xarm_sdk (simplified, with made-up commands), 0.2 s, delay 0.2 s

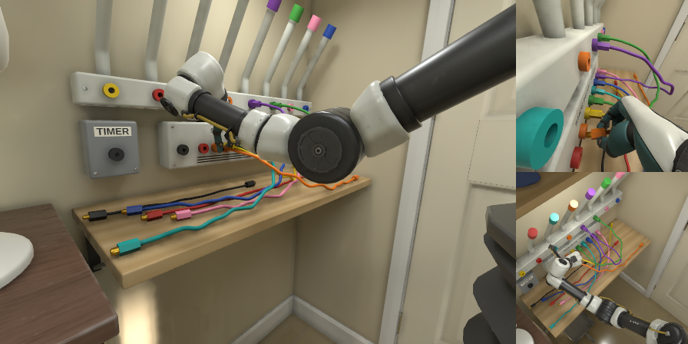R 622 -475 907, 44 -28 -85, -54 -84 0, 2, tips 6 34 124, 16 56 125, 7 45 63, -10 44 55, -22 42 50. Base. Camera 258 113 979, 39 -90 -20, -91 -41 3
arm.set_servo_cartesian([622.0, -474.5, 906.6, -180.0, -31.5, -32.5])
arm.set_gripper_position(20)
arm.move_thumb(5.9, 33.7, 123.5)
arm.move_index(16.5, 56.5, 124.6)
arm.move_middle(6.7, 45.5, 62.7)
arm.move_ring(-9.8, 43.5, 55.3)
arm.move_little(-21.7, 41.8, 50.4)
base.move(0.0, 0.0, 0.0)

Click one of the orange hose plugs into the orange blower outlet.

arm.set_servo_cartesian([617.1, -472.8, 907.1, -180.0, -31.4, -32.5])
arm.set_gripper_position(0)
arm.move_thumb(19.5, 53.6, 117.0)
arm.move_index(18.5, 40.1, 118.0)
arm.move_middle(6.7, 45.5, 61.7)
arm.move_ring(-10.8, 43.5, 54.8)
arm.move_little(-21.4, 42.5, 49.9)
base.move(0.0, 0.1, 0.0)
